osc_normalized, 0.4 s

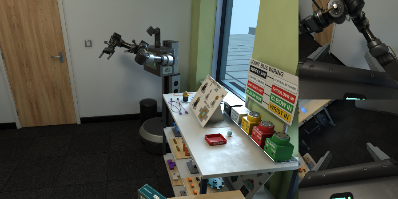R 584 -179 1126, 74 35 -57, 43 -90 0, 110. L 324 -105 1186, 15 -97 -18, -98 -18 12, 110. Base. Camera 1326 2065 1601, -45 -81 -38, -87 50 -2

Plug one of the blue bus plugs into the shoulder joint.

[0.004, 0.007, 0.003, 0.000, 0.000, 0.000, -1.00, -0.001, 0.003, 0.001, 0.000, 0.000, 0.000, -1.00, -0.001, 0.000, 0.180]
